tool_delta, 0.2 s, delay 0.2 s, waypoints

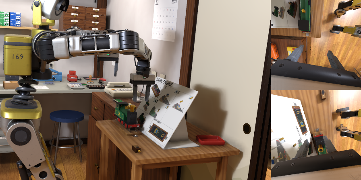R 52 343 1596, 0 100 0, -92 0 -38, 50. L -135 270 1840, 0 100 0, -97 0 -23, 82. Base. Camera 537, 1 19 98, 100 -7 0

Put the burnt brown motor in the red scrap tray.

R499499500500500500500 L499500500500500500500 B510500448
